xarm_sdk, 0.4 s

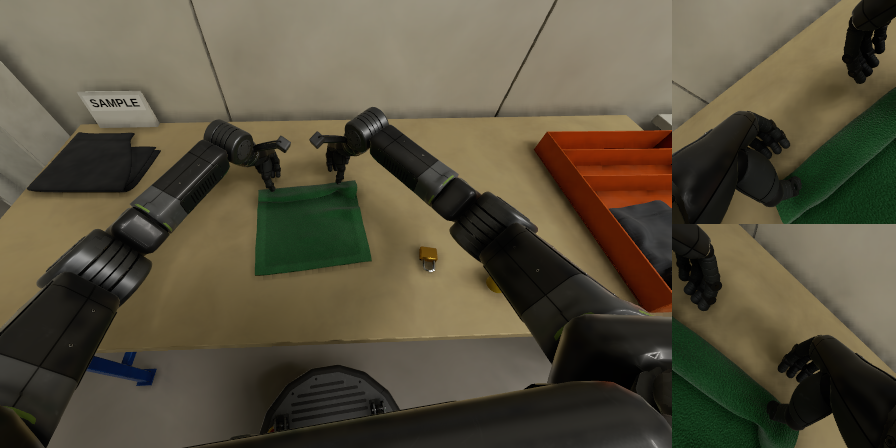R 648 -90 44, -7 11 -99, 98 17 -5, 40, tips 15 19 124, 21 74 125, 4 75 125, -13 75 122, -28 76 109. L 644 81 43, -7 -11 -99, -98 18 5, 40, tips 15 -19 124, 21 -74 125, 4 -74 125, -13 -75 122, -28 -77 110. Base. Head -8 52. Camera 84 -11 585, 58 -9 -81, -14 -99 0
right.set_servo_cartesian([647.6, -90.4, 44.0, -177.0, -6.7, 99.7])
right.set_gripper_position(356)
right.move_thumb(14.7, 19.3, 124.4)
right.move_index(21.1, 74.2, 125.4)
right.move_middle(4.1, 74.7, 124.9)
right.move_ring(-12.9, 75.3, 121.8)
right.move_little(-27.7, 76.5, 109.2)
left.set_servo_cartesian([644.3, 81.3, 42.7, 176.9, -6.7, -99.9])
left.set_gripper_position(355)
left.move_thumb(15.1, -19.4, 124.1)
left.move_index(20.9, -74.5, 125.2)
left.move_middle(4.2, -74.4, 125.0)
left.move_ring(-12.9, -74.6, 122.0)
left.move_little(-27.7, -76.9, 109.5)
base.move(0.0, 0.0, 0.0)
head.move(-8.0, 52.1)

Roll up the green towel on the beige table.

right.set_servo_cartesian([647.3, -91.1, 30.7, -177.1, -6.7, 99.6])
right.set_gripper_position(360)
right.move_thumb(14.9, 19.0, 124.4)
right.move_index(21.0, 74.6, 125.4)
right.move_middle(4.1, 74.8, 124.9)
right.move_ring(-12.9, 75.4, 121.8)
right.move_little(-27.7, 76.7, 109.2)
left.set_servo_cartesian([644.9, 82.3, 30.4, 177.0, -6.6, -99.8])
left.set_gripper_position(354)
left.move_thumb(15.3, -18.9, 124.1)
left.move_index(20.8, -74.5, 125.1)
left.move_middle(4.2, -74.5, 125.0)
left.move_ring(-12.9, -74.7, 121.9)
left.move_little(-27.8, -77.1, 109.5)
base.move(0.0, 0.1, 0.0)
